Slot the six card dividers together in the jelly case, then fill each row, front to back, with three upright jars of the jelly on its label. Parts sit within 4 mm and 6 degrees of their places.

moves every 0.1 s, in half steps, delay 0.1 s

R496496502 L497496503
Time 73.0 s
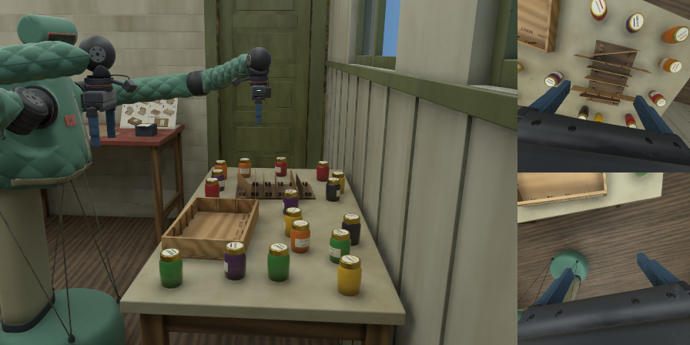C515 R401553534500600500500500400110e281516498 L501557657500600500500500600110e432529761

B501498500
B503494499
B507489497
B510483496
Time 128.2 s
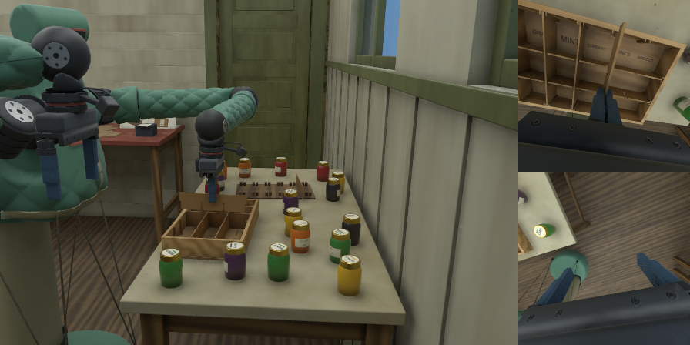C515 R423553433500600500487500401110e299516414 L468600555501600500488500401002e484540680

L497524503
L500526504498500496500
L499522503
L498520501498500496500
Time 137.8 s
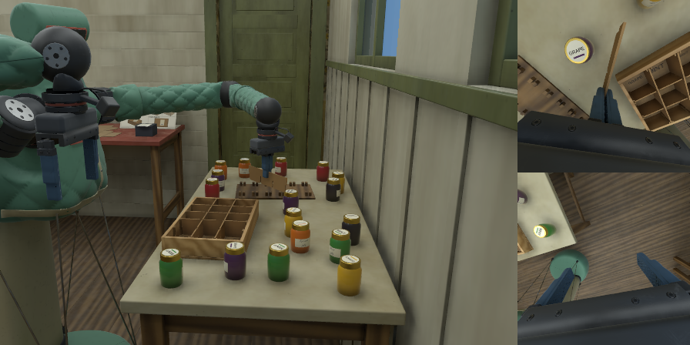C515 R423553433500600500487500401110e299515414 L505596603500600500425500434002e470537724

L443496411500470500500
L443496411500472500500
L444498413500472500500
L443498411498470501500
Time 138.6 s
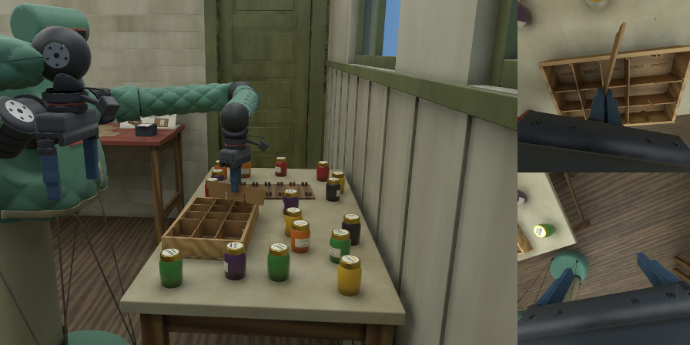C515 R423553433500600500487500401110e299515414 L481596563501600500462501408002e482536689

L445498415500472500500e516504403
L446498417498472501500e512502403
L451502425498474501500
L463506442500480500500
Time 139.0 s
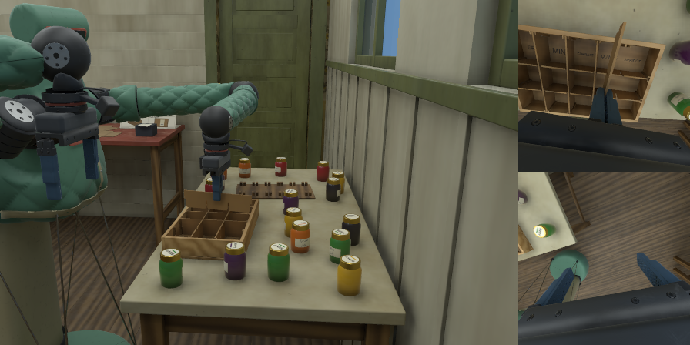C515 R423553433500600500487500401110e299516414 L470597545500600500482500402002e484535670

L475508463499488498500
L486510484497494499500
L494506496498498501500
hold
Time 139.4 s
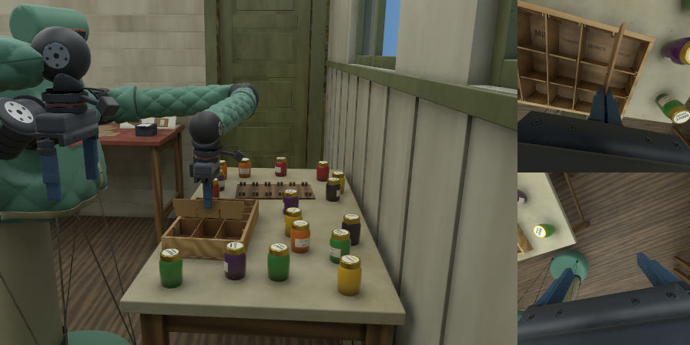C515 R423553433500600500487500401110e299516414 L467599539500600500488500401002e485536664

hold
hold
L496506502500500496500
L496518502499500494500
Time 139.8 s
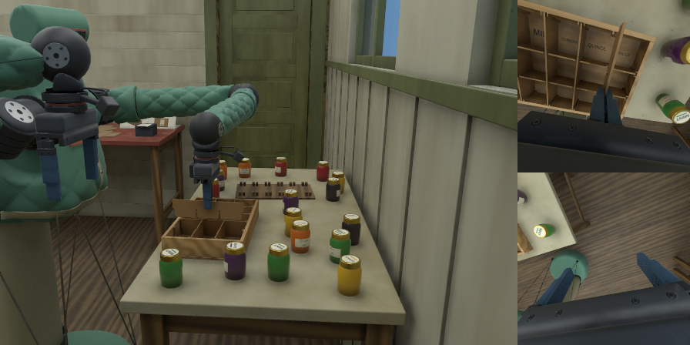C515 R423553433500600500487500401110e299516414 L467600539501600500488500401002e485536663

L496526502
L499526503498500496500
L499524503498500496500
L499522503498500496500
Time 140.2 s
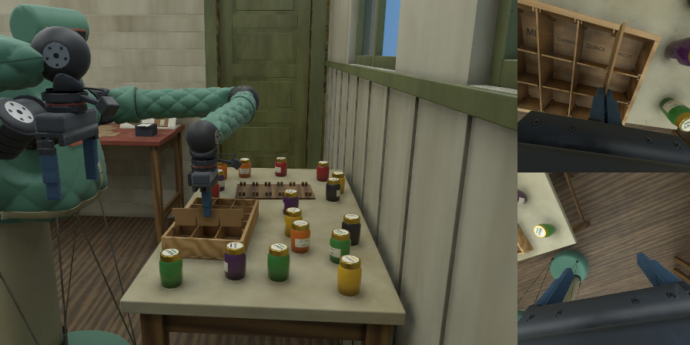C515 R423553433500600500487500401110e299516414 L466606539504600499488500401002e485539663

L498522501
L499524503
L499524503
L499520503
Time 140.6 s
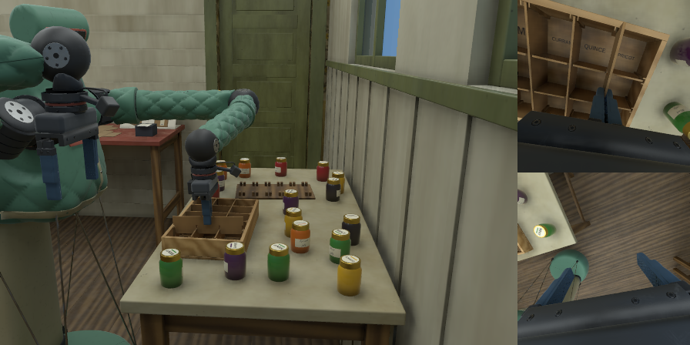C515 R423553433500600500487500401110e299516414 L466611539505600499488500401002e485542663

L496514502
L496512502500500500500
L496514502500500504500
L499518503501500506500
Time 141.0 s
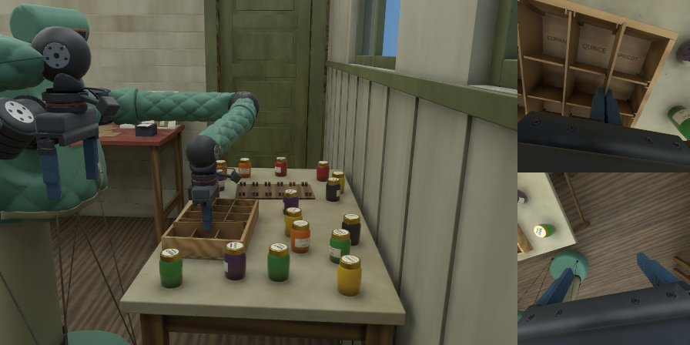C515 R423553433500600500487500401110e299516414 L466616539504600499488500401002e485545663

L499520503501500506500
L498518501
L498510501
L499502503
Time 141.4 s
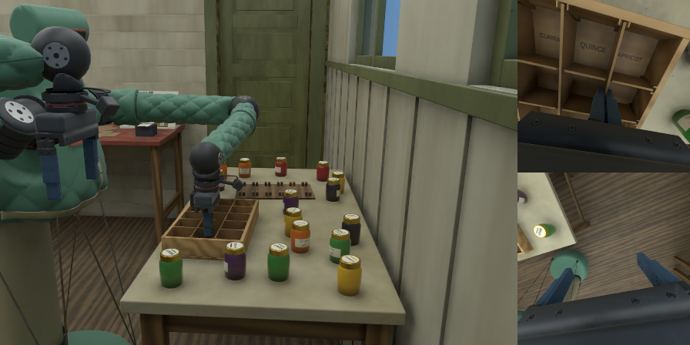C515 R423553433500600500487500401110e299516414 L466619539501600500488500401002e485548663

hold
hold
L499502503500500500516
hold
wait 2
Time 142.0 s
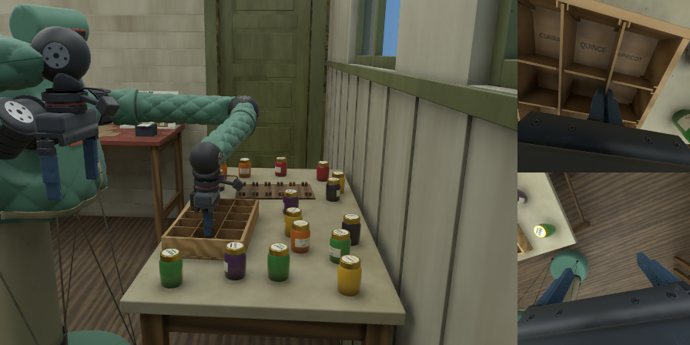C515 R423553433500600500487500401110e299516414 L467620539501600500488500401018e485548663

hold
hold
hold
L499486503
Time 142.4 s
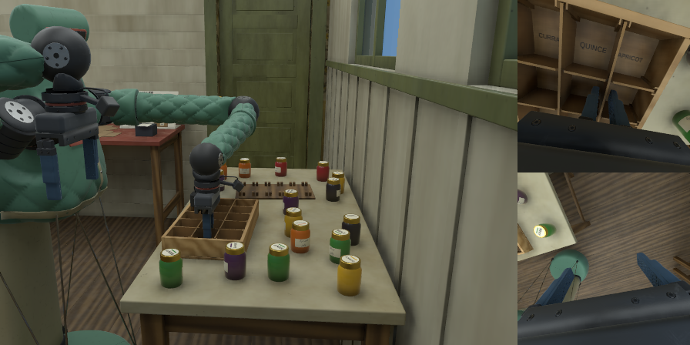C515 R423553433500600500487500401110e299516414 L467620539501600500488500401018e485548663

L498470501
L498446501
L499428498500502500500
L505430487500508500500
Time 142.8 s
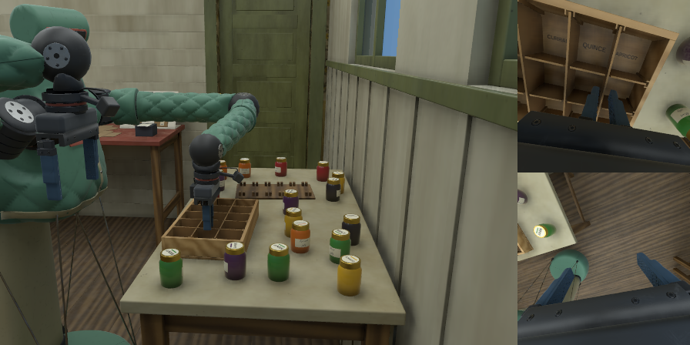C515 R423553433500600500487500401110e299516414 L467610538501600500488500401018e485543663

L513442470500516500540
L525462452500524500540
L530484439500530500540
L532496433500534500527
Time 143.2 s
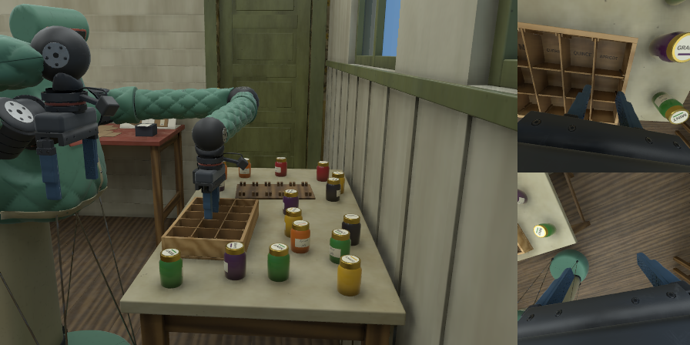C515 R423553433500600500487500401110e299516414 L472602529500600500471500404061e485539654

L533496433500536500500
L533496433499534498500
L532496433497534499500
L532498433497534499500
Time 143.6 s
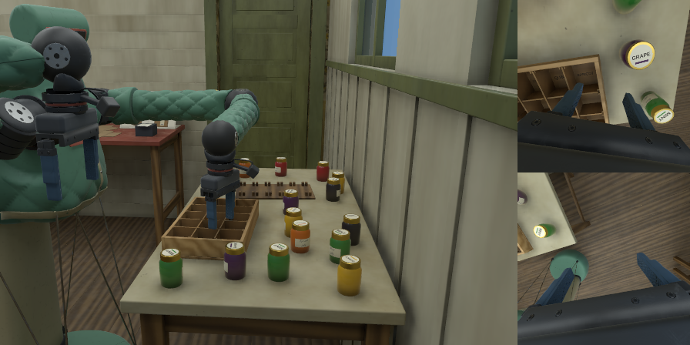C515 R423553433500600500487500401110e299516414 L479602513500600500447500415070e483540640

L532498435499534498500
L527498442499530498500
L520496456500522500500
L514496472500516500500
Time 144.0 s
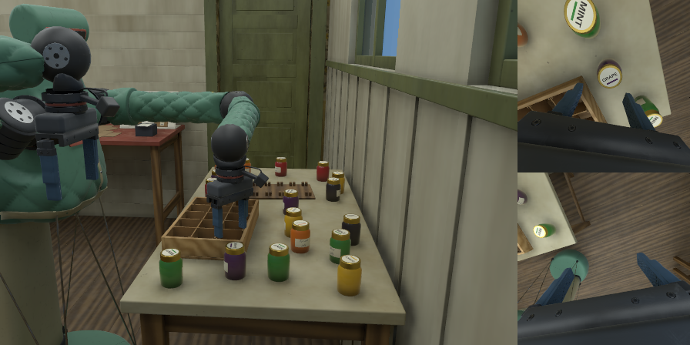C515 R423553433500600500487500401110e299516414 L486602500500600500430500429070e481541627

L509496485499508498500
L502498495497504499500
hold
hold
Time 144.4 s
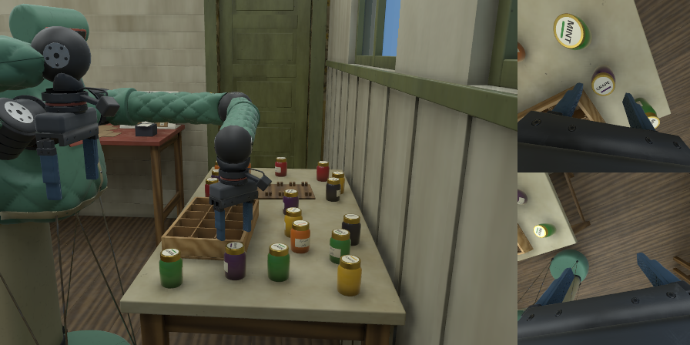C515 R423553433500600500487500401110e299516414 L487602498500600500427500432070e480541625

L498496501
hold
hold
hold
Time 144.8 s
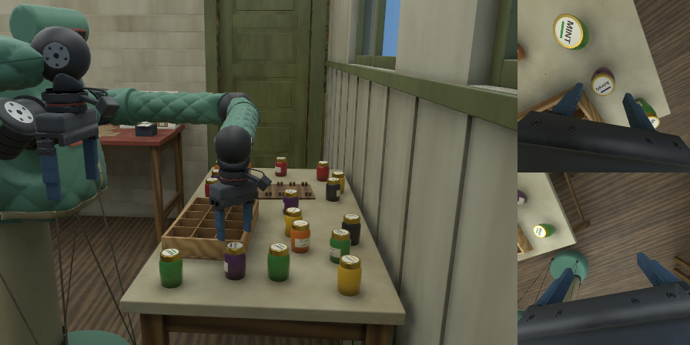C515 R423553433500600500487500401110e299516414 L487602498500600500427500432070e480541625

hold
L497494503
hold
L499496503
hold
L499504503
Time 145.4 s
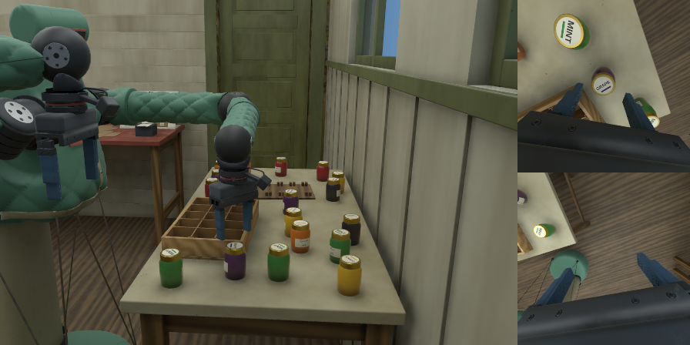C515 R423553433500600500487500401110e299516414 L487602498500600500427500432070e480541625

L499512503
L499524503
L499538503
L499538503
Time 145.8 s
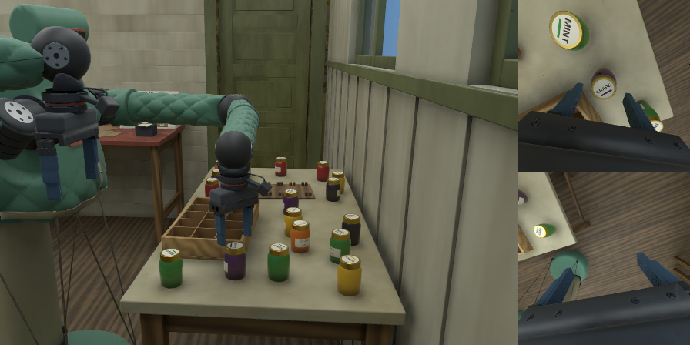C515 R423553433500600500487500401110e299516414 L487607498500600500427500432070e480544625

L499528503
L499512503
hold
hold
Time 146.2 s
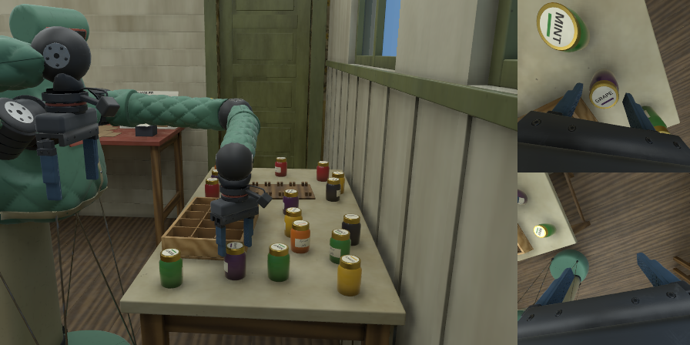C515 R423553433500600500487500401110e299516414 L487612498500600500427500432070e480546625

L498496501500500500460
L498498501500500500460
L497498503500500500460
L497496503499500498460
L499496503499500498460
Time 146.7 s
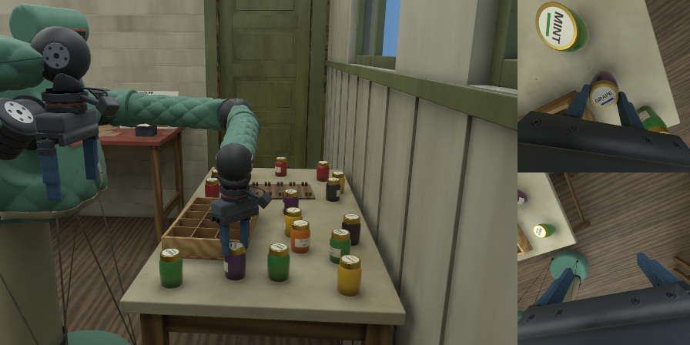C515 R423553433500600500487500401110e299516414 L487612498500600500427500432047e480546625

L499496503500500500490
L499496503500500500490
L498496501500500500490
hold
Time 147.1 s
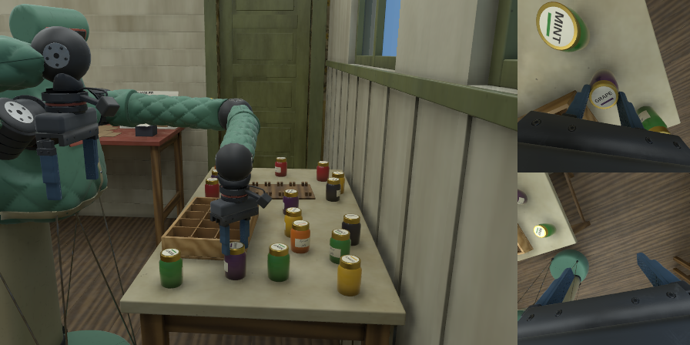C515 R423553433500600500487500401110e299516414 L487612498500600500427500432046e480546625

hold
hold
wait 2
L499482503
L497464503
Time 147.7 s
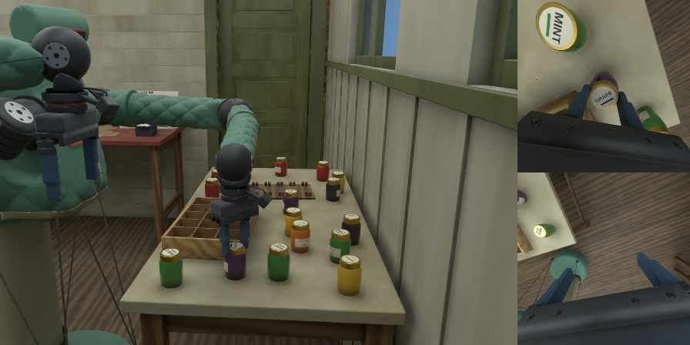C515 R423553433500600500487500401110e299516414 L487611498500600500427500432046e480546625

L496436511
L494414520
L487410539
L478424560
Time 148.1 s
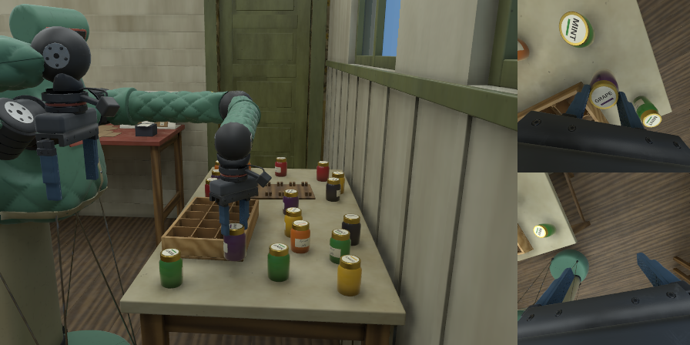C515 R423553433500600500487500401110e299516414 L486596502500600500427500432046e481537630

L476452583
L471476598
L468492604
L467496607e509498588
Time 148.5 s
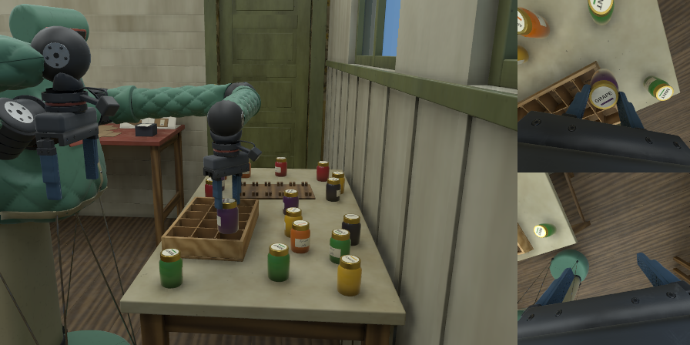C515 R423553433500600500487500401110e299516414 L480589522501600499427500432046e484534649

L467498607e505498590
L467498607
L466498609
L467496609
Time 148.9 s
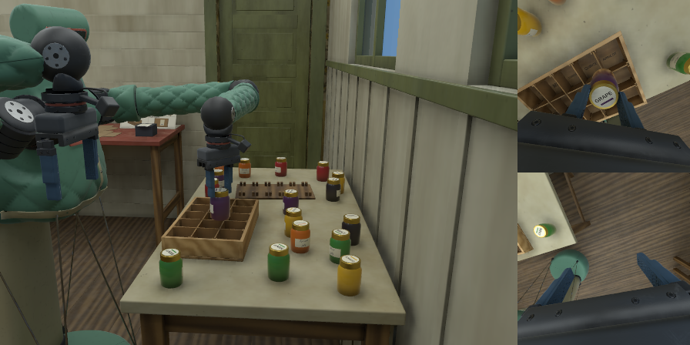C515 R423553433500600500487500401110e299516414 L473590545501600499427500432046e484533671

L468498604
L467498607
L467498607
L467498607e478502593
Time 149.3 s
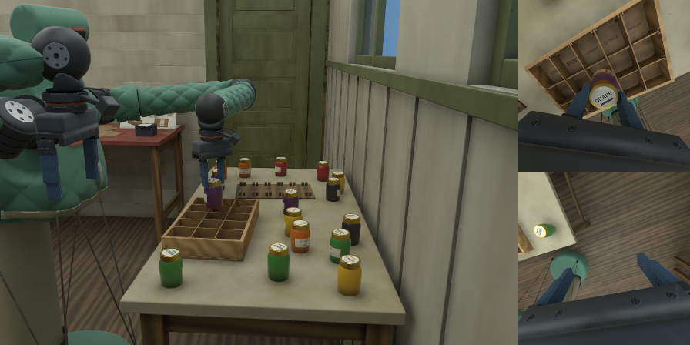C515 R423553433500600500487500401110e299516414 L466589567501600499427500432046e481534693

L467498607e473500597
L468496604e469500593
L472498589
L477498576
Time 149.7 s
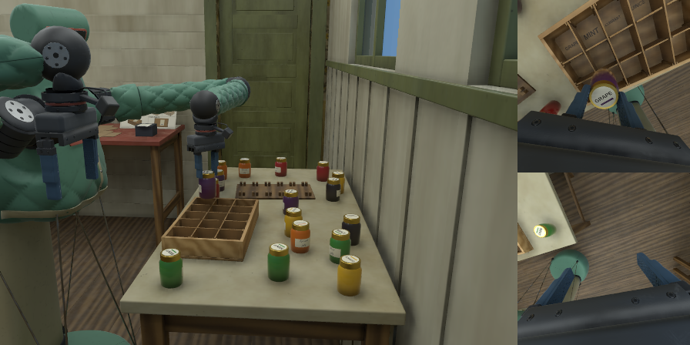C515 R423553433500600500487500401110e299516414 L460589589501600499427500432046e474533714

L483498551
L489498534
L494498516
hold
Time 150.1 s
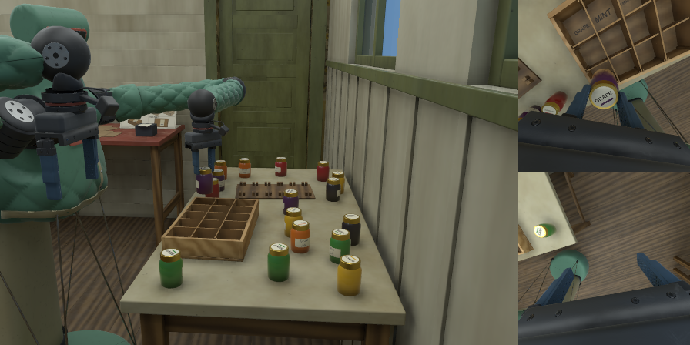C515 R423553433500600500487500401110e299516414 L457590596500600500427500432046e471534721

hold
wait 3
L499498503
hold
hold
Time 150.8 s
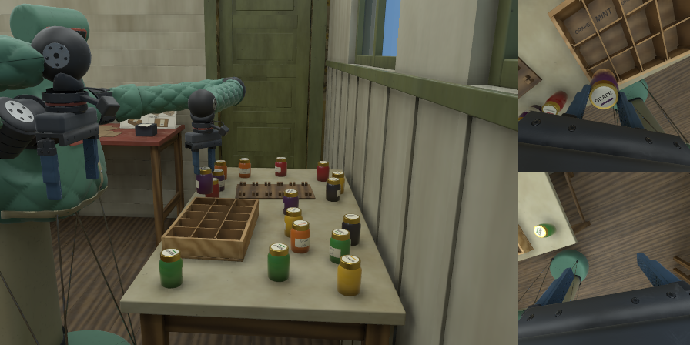C515 R423553433500600500487500401110e299516414 L457590596500600500427500432046e471534722

hold
L497506503
L496518502
L498534501
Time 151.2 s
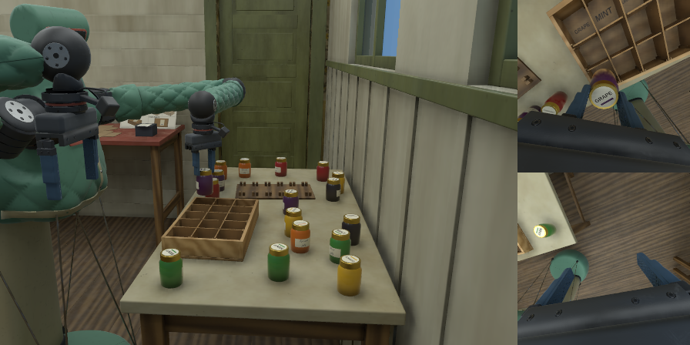C515 R423553433500600500487500401110e299516414 L457592596500600500427500432046e471535722

L498546501
L498552501
L496552502e505530496
L497544503e504526494
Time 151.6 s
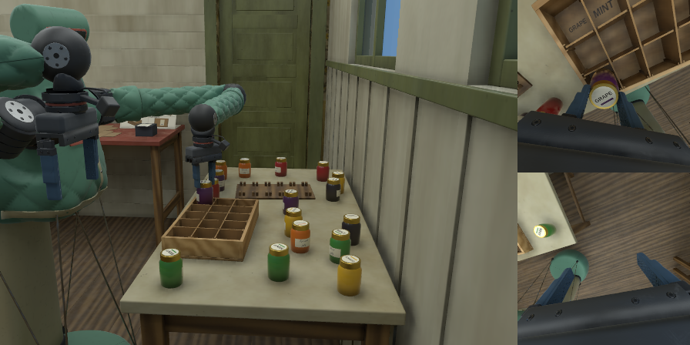C515 R423553433500600500487500401110e299516414 L457604596500600500427500432046e471542721

L497534503e504520494
L497522503
L498514501500500500524
hold
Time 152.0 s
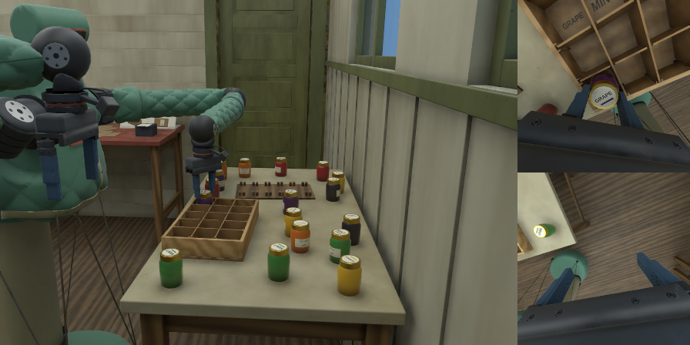C515 R423553433500600500487500401110e299516414 L457610596500600500427500432046e471545721

L499500503
hold
hold
hold
L498482501
